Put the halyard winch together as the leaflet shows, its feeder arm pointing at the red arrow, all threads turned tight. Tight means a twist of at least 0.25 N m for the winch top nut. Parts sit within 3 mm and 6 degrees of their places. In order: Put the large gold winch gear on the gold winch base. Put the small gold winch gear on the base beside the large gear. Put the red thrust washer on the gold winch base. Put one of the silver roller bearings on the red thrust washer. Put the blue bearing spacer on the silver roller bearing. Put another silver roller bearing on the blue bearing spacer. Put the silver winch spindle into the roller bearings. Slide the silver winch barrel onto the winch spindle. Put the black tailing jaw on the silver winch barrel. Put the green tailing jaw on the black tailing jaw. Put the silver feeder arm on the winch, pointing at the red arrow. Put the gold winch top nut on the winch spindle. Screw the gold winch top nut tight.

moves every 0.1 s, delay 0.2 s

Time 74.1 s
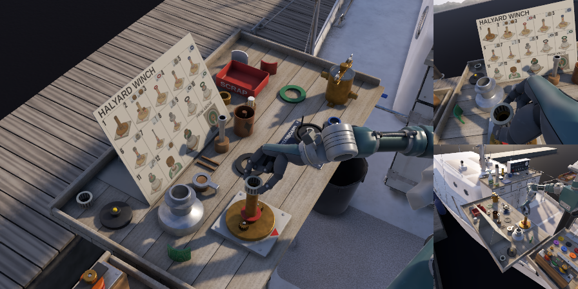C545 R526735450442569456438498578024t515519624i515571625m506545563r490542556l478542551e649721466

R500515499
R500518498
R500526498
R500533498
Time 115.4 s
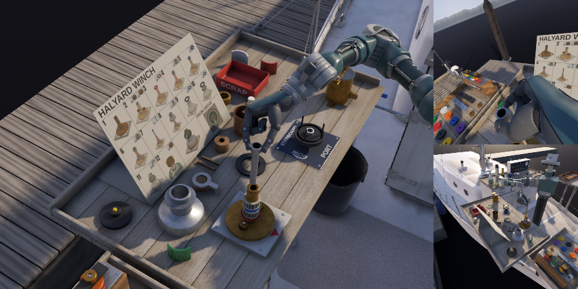C545 R525705450482557420402498521010t515528625i515562626m507545563r490543556l478542551e612701543

R501499499
R501500499500500500500
hold
R501499499
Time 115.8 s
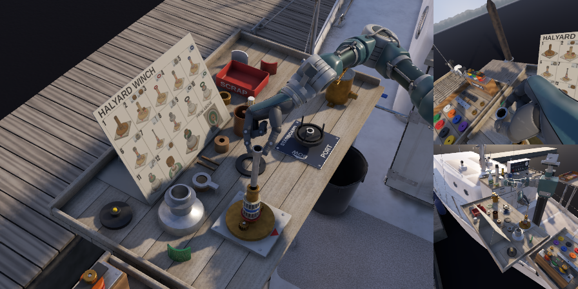C545 R526705450482557420402498520010t515528625i515562626m507545563r490543556l478542551e612701543

R501500499
R500502499500500499500
R500504499
R500504498
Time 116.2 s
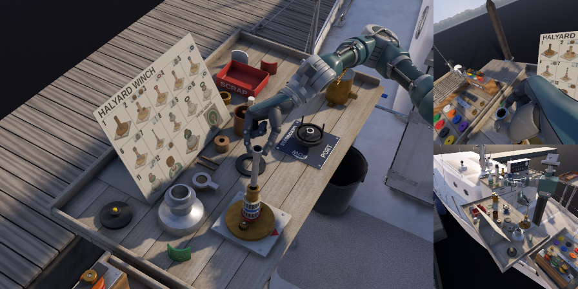C545 R525706450482557420402498520010t515528625i515562626m507545563r490543556l478542551e612702543

R501504498
R501504499
R501502499
R501500499
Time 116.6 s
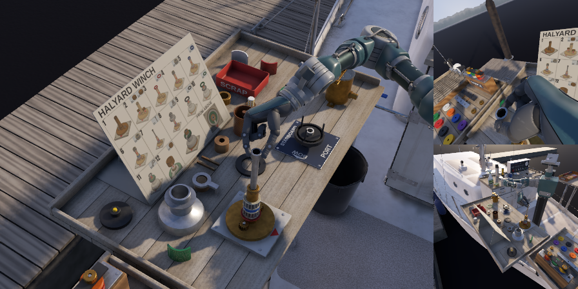C545 R525708450483557420402499520010t515528625i515562626m507545563r490543556l478542551e612702543

hold
hold
R502503499
R502507499
R502510499
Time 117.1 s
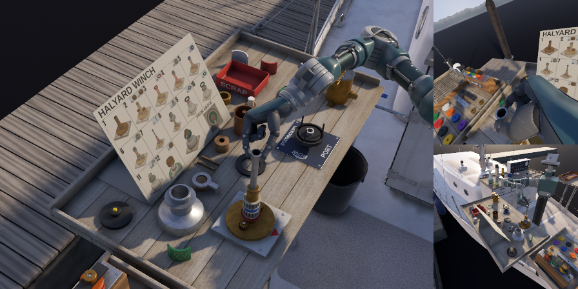C545 R525709450483557420402499520010t515528625i515562626m507545563r490543556l478542551e612703543

R501512499
R501517499
R501523499
R502531499
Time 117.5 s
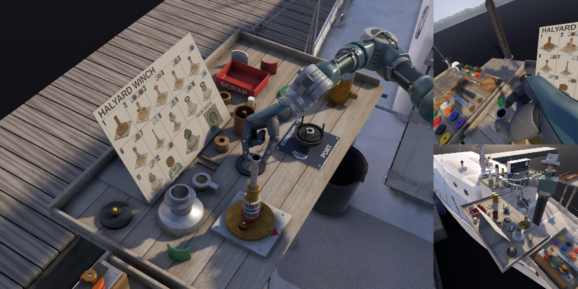C545 R525715450483557420402499520010t515528625i515562626m507545563r490543556l478542551e613705543

R502536499
R501533499
R501525499
R501515499
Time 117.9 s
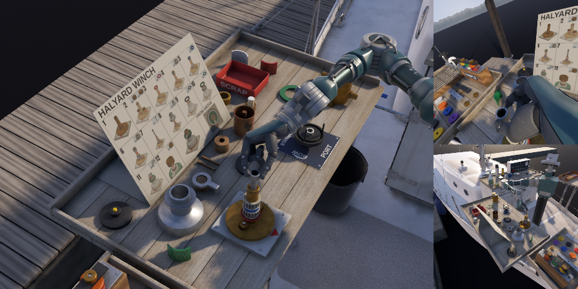C545 R525729450483557420402499520010t516528625i515562626m507545563r490543556l478542551e615709543

R501509499
R501505499
R501503499
hold
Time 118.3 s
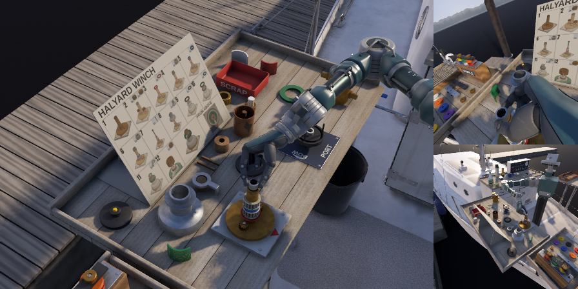C545 R525735450483557420402499520010t516528625i515562626m507545563r490543556l478542551e615711543

hold
Rt501514496i502486495
R501500499500499500500t501505499i501495499
R501499499t500499500i500501500
R501498499500501500500t500499500i500501500
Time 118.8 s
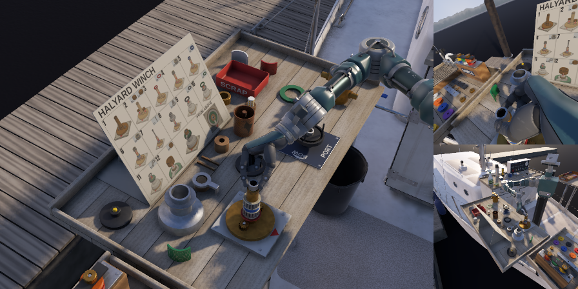C545 R525735450483557420402499520011t516528625i515562626m507545563r490543556l478542551e615712543

R501493499t500498500i500502500
R499488501500501501500t500498500i499502500e501494501
R490484503500503501500t500495500i500507500m500500502r500499501l500499501e496493499
R480484505501505500500t500491499i500511499m500500504r500497503l500500503e489494496
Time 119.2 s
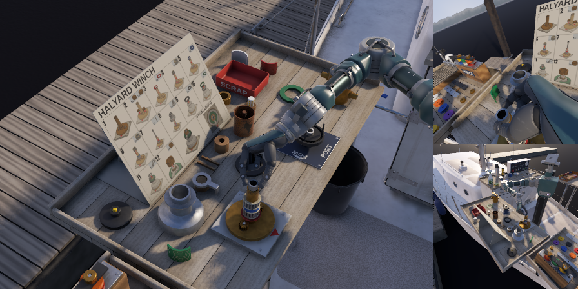C545 R525732451482557420402498521015t516525625i515565626m507545563r490543556l478542551e615710543

R469490504501508500500t500487499i500515499m500499504r500498506l500499503
R460498504500510500500t500484500i500516500m500500506l501498506
R456506504500511500500t500486500i500514500m499500506r500500503
R456512504500511500500t499492500m499500506r500500502l500500503
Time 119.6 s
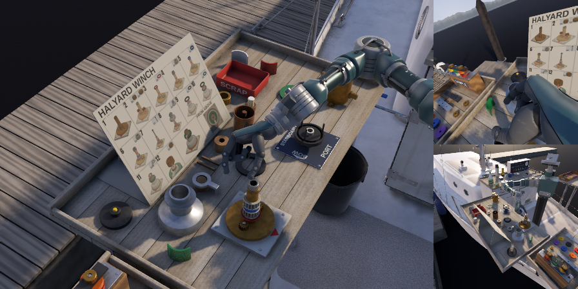C545 R511728453473557422405498531036t515512624i515581625m507544568r490540561l478540555e607710540

R457518503500511501500m500499504r500500502l500500502
R459521503501510501500r500500502e477514481
R465522501501509500500r500500502e479513481
R472521500500508500500r500500502l501500501e483512483
